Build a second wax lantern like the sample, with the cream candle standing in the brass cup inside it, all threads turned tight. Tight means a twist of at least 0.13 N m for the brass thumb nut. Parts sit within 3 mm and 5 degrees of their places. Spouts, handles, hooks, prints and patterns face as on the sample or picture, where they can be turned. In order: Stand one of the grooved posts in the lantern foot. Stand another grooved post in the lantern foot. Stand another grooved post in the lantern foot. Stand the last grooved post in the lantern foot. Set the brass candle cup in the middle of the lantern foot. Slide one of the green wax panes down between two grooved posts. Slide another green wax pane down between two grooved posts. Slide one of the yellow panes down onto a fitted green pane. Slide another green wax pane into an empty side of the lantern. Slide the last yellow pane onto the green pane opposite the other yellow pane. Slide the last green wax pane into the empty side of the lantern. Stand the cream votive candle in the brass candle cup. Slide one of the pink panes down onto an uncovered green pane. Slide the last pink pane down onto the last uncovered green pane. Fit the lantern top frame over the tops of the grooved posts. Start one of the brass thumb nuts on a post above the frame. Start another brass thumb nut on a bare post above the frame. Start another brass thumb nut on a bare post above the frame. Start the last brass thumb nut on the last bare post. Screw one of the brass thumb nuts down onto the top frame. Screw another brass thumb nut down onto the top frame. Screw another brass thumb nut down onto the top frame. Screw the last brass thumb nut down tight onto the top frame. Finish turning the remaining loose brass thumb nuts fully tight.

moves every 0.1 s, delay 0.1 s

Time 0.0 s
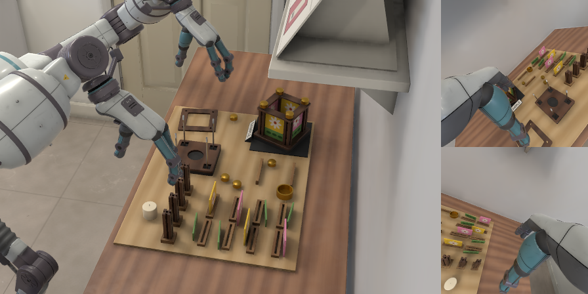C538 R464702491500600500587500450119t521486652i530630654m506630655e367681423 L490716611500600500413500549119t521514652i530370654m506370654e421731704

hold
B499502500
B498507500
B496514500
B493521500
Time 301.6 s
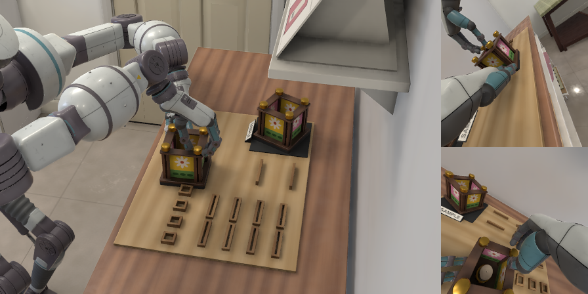C538 R488744557501600500597499478029t521534653i533583654m509583655e393692469 L477778614519598497481507598035t573372592i538323620m506311626e419757740

R500502499502457500500 Lm501505505
R500500500502461500500 Li502505506m501504505
R501501499502466500500 Lm501503504
R501501500501475500500e502519496 Lm501504505
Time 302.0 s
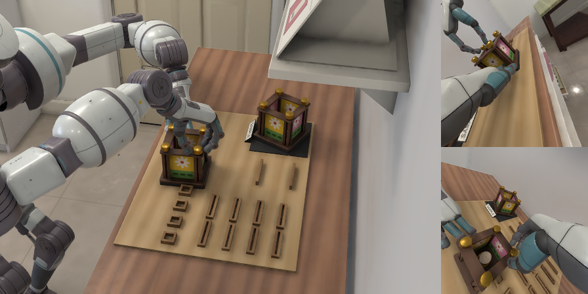C538 R488744557500600501592499539029t521534653i533583654m509583655e389704460 L477778614519598497481506598035t573372592i537323619m506311625e420756740

R501501500501488500500 Lm501505506
R501500500 Lm501507508
hold
Lm501506507
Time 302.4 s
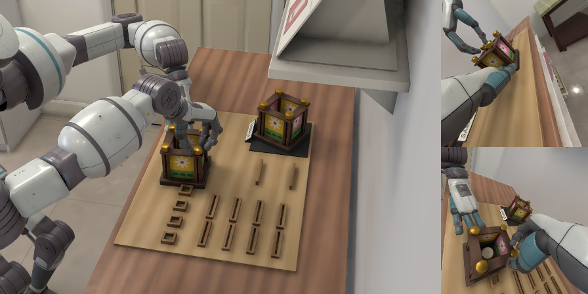C538 R488744557500600502581498559029t521534653i533583654m509583655e389709459 L477778614519598497481507598035t573372592i537323619m506310625e419756740

Li503505505
hold
R500501500
hold
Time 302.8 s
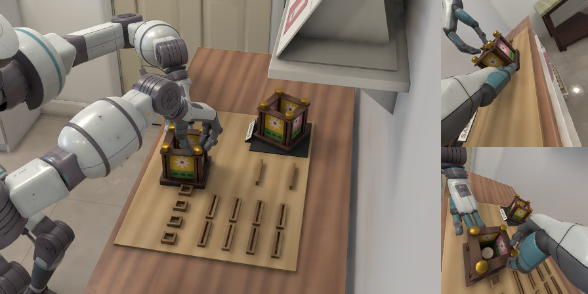C538 R488744557500600502581498559029t521534653i533583654m509583655e389709459 L477778614519598497481507598035t573372592i538323619m506310626e419756740

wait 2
R501502500t500503500i500498500m500496500
R501503500t500504500i500496500m500495500
Rt500504500i500496500m500495500
Rt500504500i500496500m500495500
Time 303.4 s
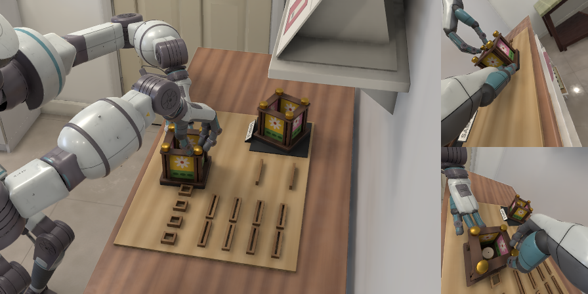C538 R487744557500600502581498559024t521536653i533581654m509580655e389709459 L477778614519598497481507598035t573372592i538323619m506310626e419756740

Rt500505500i500496500m500494500
Rt500499500i500496500m500499499
Ri500496500m500501499
Ri500496500 Lm502506506
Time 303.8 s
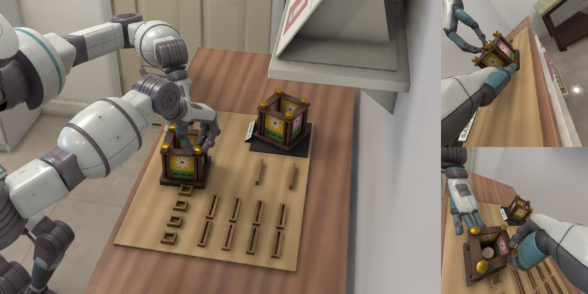C538 R487744557500600502581498559017t521538653i533576654m509575655e389709459 L477778614519598497481507598035t573372592i538323619m506310626e419756740

R501501500500503500500i500496500
R501501500500506500500i500495500
R501501500500509500500t500501500i500495500 Li502505505
R501501499500511500500i500495500
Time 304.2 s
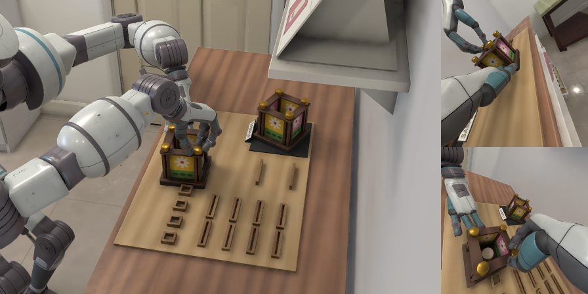C538 R487744557500600502583498555018t521536653i534571655m509578654e389708459 L478778614519598497481507598036t574373592i538323619m506311626e419756740

R501501499500511500500t501508499i499498499m500497499
R502501499500511500500t502519495i498492497m499491497
R502501499500511500500t503528490i497488494m499486494e498488502 Li502505506m501506507
R502501499500512499500t502521492i498491496m499490496 Le510472500
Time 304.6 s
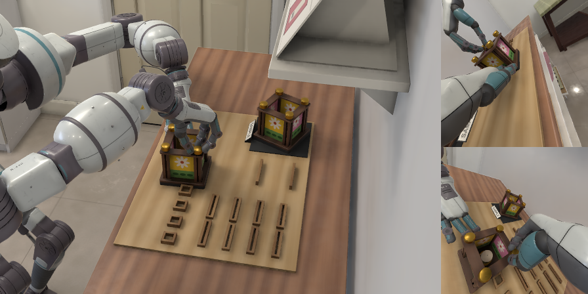C538 R487744557500600502591499541010t522541653i533567654m509576654e389705459 L478778614519598497481507598035t573372592i538323619m506311625e419756740

R503500499500512499500t501519493m500491497
R504500498500511500500t501520493i499494498m500488496
R504499498500511500500t501523491i499493497m500487494
R504500498500512500500i498493497m499485493
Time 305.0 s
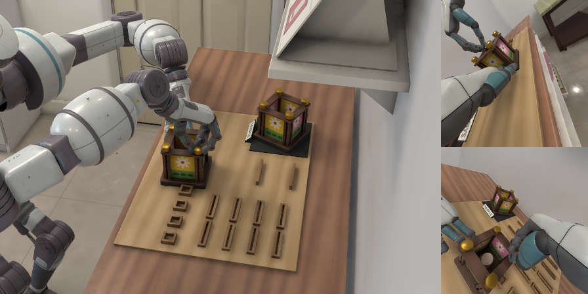C538 R487744557501600503597499525000t524549650i532561652m508576655e388701460 L477778614519598497480506598036t573372592i537322619m506310625e420755741

R503501498500512500500t500521492m499484493
R503501497499512499500i498493497
R504501496499512499500m500482492
R504501496499512500500t501521491i499492497 Li503506506m502507507
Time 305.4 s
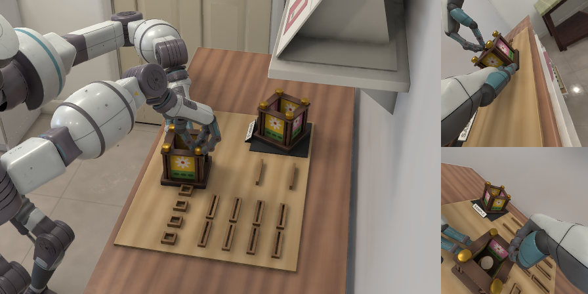C538 R487744558501600502600499508000t524549651i532560651m509577655e389698463 L477778614519598497480506598036t573372592i537322619m506310625e420755741

R503501496499512500500e502488507
R503502496499511500500 Lm503507508
R503502496499510500500
R503502496500508500500m497479490
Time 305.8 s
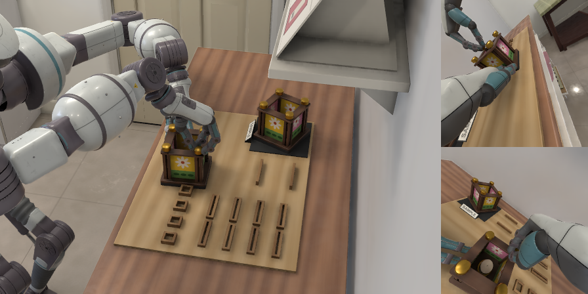C538 R488744558501600502600499492001t523547651i533559652m511579657e391694466 L477778614519598498480506598036t573372592i537323619m506310625e420754741

R503503496499505499500 Li503506507
hold
hold
R503503495t502518494i498495498m499483493
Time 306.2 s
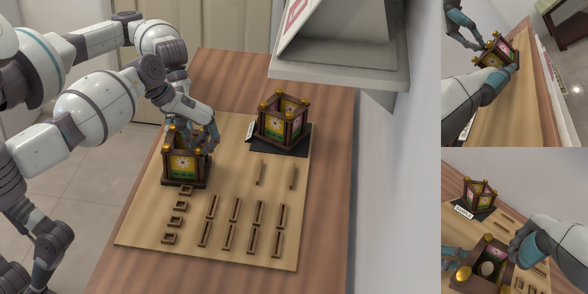C538 R488743558502600502599498485002t523547651i533558652m509580657e392692467 L477778614519598497480506598036t573372592i538322619m506310625e420754741

R503503495500501500500t501506498i499499499m500494498
Rt500500499i500501500m500499500
Rt500500499m500500499 Li503507507
Rt500500499i501501500
Rt501500500i501502500m500500499
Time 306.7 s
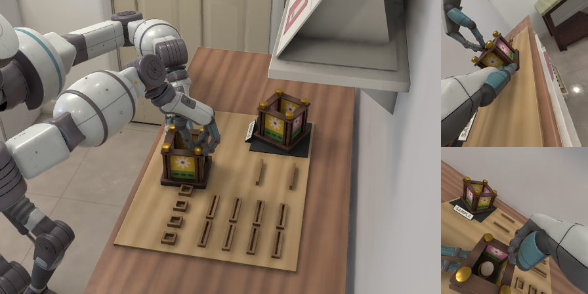C538 R488743558502600502599498484006t523544651i533558651m510582658e392693467 L477778614519598497480506598036t573372592i538323619m506310626e420754741

Rt500498500i501505500m500502499
Rt499493501i502514502m499504498
Rt498487502i501523503m499505498 Lm503508507
Ri501526504m500501499
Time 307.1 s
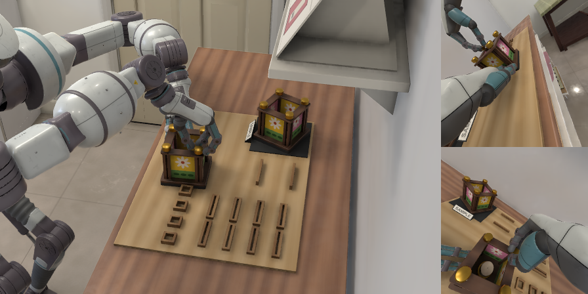C538 R488744558502600502599498484014t523539652i534563650m509585656e392693467 L477778614519598497480506598035t573372592i538323619m506310626e420754741

Rt499496501i501527504m500498500
Rt500501500i498511501m500496499
Ri499498500 Lm502506507
Ri499492500
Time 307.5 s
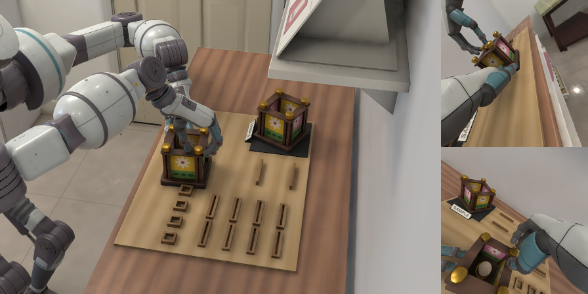C538 R488744556502600502599498484034t522533653i534590654m509584655e391693467 L478778614519598497480507598035t573372592i538323620m506311626e419755741

Lm502507508
Ri500497500 Lm502508509
Li503505506m502507508
hold
Li502505506
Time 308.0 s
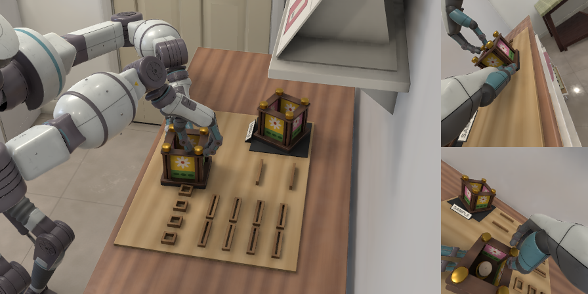C538 R488744557502600502599498484029t522533653i533583654m509583654e391693467 L478778614519598497480507598035t573372592i538323620m506311626e419755741

hold
R501499500 Li502505505
R501491500 Li502504504
R501482501500497500500
R502480510500483500500e498500498 Li502505505
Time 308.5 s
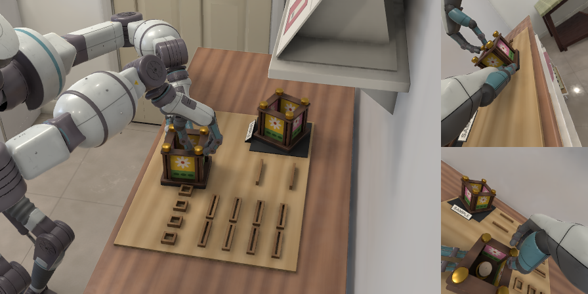C538 R488742557502600502599498484029t522533653i533583654m509583654e391692467 L478778614519598497480507598035t573372592i538323620m506311626e419755741

R504484521500468500500e501508497
R506495533500460500500
R507505542501459500500
R508510540501465500500
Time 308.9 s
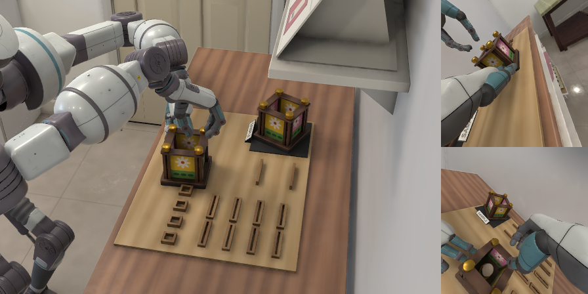C538 R489735565501600501597498523029t522533653i533583654m509583654e393695467 L477778614519598497480507598035t573372592i538323620m506311626e419755741

R507508531501473500500e519523513 Lm502507507
R503504517501485500500e510510508 Lm502507507
Re503504502
hold
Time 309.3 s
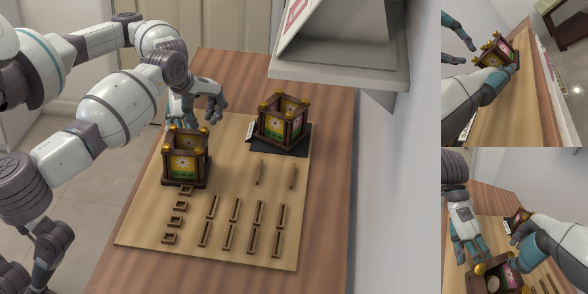C538 R491738579500600502581498559029t522533653i533583654m509583654e401704473 L478778614519598497481507598035t573372592i538323619m506310626e419755741

hold
R501508500
R501513501
R501515500
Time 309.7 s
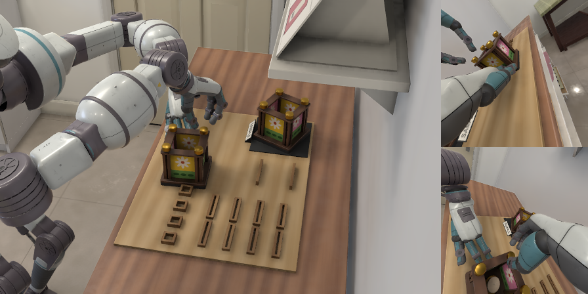C538 R491739579501600503580498559029t522533653i533583654m509583654e401705472 L478778614519598497480507598035t573372592i538323619m506311626e419755741

R501513500m500499500 Li502505506
R500510500t500504500i500496500m500496500
R500505501m500496500
Rt500504500i500496500m500496500
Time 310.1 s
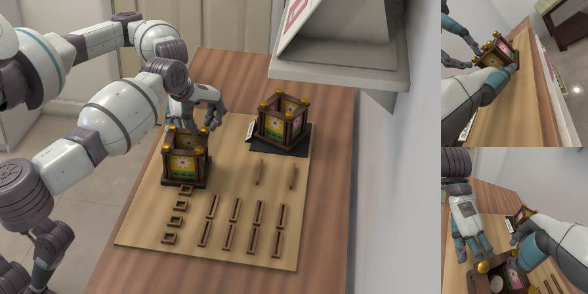C538 R491744579501600503580498559027t522534653i533582654m509582654e401708472 L478778614519598497480507598035t573372592i538323619m506311626e419755741

Rt500503500i500496500m500496500
Rt500503500i500496500m500496500
Rt500504500i500496500m500495500
Rt500505500i500496500m500494500
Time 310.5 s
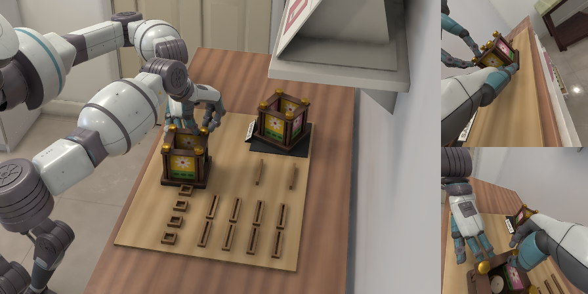C538 R491744579501600503580498559020t522537653i533576654m509579655e401708472 L478778614519598497480507598036t575373592i538323619m506311626e419755741

Rt500506499i500496500m500494499
R501503500500502500500t499507499i500496500m500493499
R501503500500506500500t499508499i500495500m500492499 Lm503506507
R501503500500509500500i500495500e498490501
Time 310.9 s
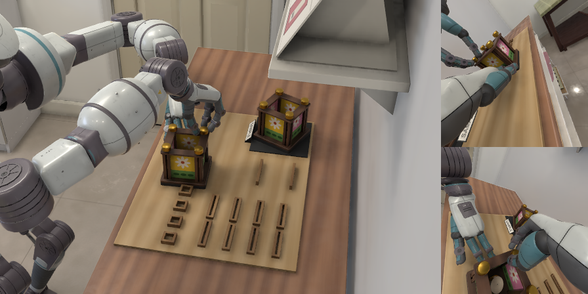C538 R491744579501600503581497558017t522537654i533571654m509578656e401708472 L478778614519598497480507598037t576373592i538323619m506311626e419755741

R501503500500511501500t500510499i500495500m500491498
R501504500500511501500t501511499i500496500m499490498
R502504499500512501500t501512499
R502504499500512501500t501510498m499493497
